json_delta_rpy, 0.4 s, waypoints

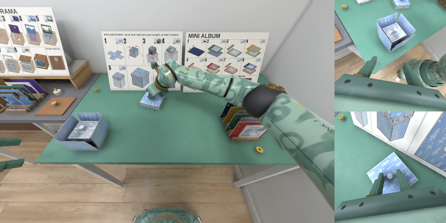R 641 73 883, 39 41 -83, 72 -69 0, 35. L 309 415 962, 46 -46 -76, -71 -71 0, 72. Base. Head 0 49. Camera 191 0 1263, 66 0 -75, 0 -100 0

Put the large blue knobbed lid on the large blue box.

{"right": {"position": {"x": -0.3, "y": -0.5, "z": 1.9}, "rotation": {"roll": -0.3, "pitch": 0.1, "yaw": 0.4}, "grip": 0.00}, "left": {"rotation": {"roll": -0.1, "pitch": 0.0, "yaw": 0.0}}, "base": {"forward": 0.1, "left": -0.6, "turn_left": 0.0}, "head": {"pan": -0.1, "tilt": 0.0}}
